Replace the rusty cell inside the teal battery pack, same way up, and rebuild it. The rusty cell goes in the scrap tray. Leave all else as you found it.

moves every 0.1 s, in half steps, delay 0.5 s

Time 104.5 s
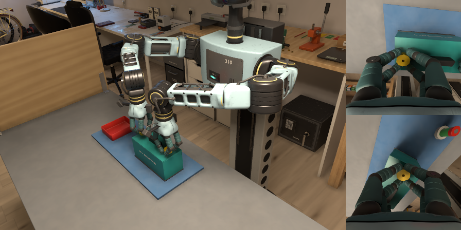C532 R459659472500600500538500593007t519488630i519511630m481511629r481489630e451598549 L484658443500600500431500572012t519515631i519487631m481486631r481513631e557597419

R502496501500642500500i500499500r500501500 L502496501500642500500
R502496501500642500500e505484496 L502496501499642502500
R502496501499642497500 L502496501500642500500
R502496501499644497500e505486496 L502498501502642501500
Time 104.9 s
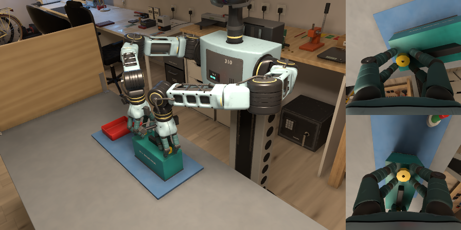C532 R459659473500600500573500569024t519479631i519520631m481521631r481480631e451598549 L484659443500600500467500594023t519519631i519480631m481481631r481520631e557597419

R502498501501644498500 L502498501500642500500
R502498501500642500500e508482496 L502498501500642500500e498508499
R502498501500642500500 L502498501500642500500
R502498501500642500500e508480496 L502498501500642500500
